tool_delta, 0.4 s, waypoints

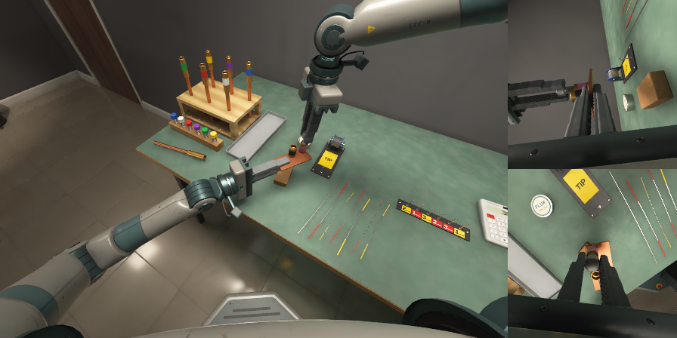R 152 395 440, -1 100 -1, 12 -1 -99, 23. L 92 464 395, 89 1 45, -1 100 -1, 6. Camera 579, 0 78 62, 100 0 0

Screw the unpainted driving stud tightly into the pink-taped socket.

R500500500500499525511 L501499500501500500494
